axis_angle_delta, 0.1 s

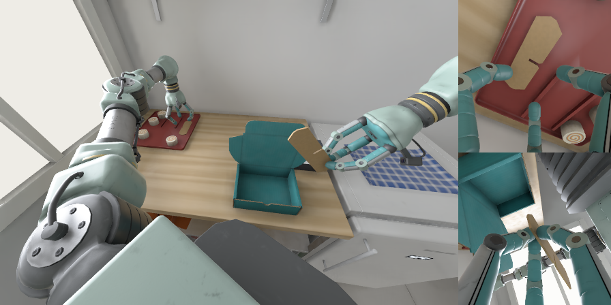R 417 8 1078, -49 52 -70, -78 11 62, 1, tips 0 -6 146, 10 6 146, -6 4 146. L 497 652 906, 1 -4 -100, -100 -2 -1, 62, tips 0 39 141, 34 -19 141, -34 -20 141. Base. Head 36 44. Camera 92 51 1332, 58 42 -70, 59 -81 0

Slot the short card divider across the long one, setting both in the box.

right position: 0.0 0.0 0.0; gripper: 0.0; thumb: 0.0 0.7 -0.3; index: -0.9 -0.5 -0.5; middle: 0.9 -0.5 -0.5
left position: -0.2 -0.4 -0.5; rotation: 0.91 0.41 0.00 0.7; gripper: 6.2; thumb: 0.0 0.0 0.0; index: 0.0 0.0 0.0; middle: 0.0 0.0 0.0
base: 0.0 0.0 0.0
head: -0.1 0.0
